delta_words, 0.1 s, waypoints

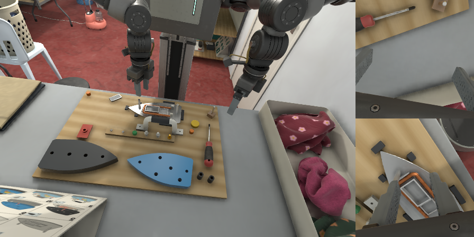R -94 487 566, 1 100 0, 47 0 88, 41. L 261 404 449, 0 100 0, 60 0 80, 110. Camera 1367, 8 75 65, 99 -11 0

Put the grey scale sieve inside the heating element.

R left 57 away 19 cw 10 close 1 L right 0
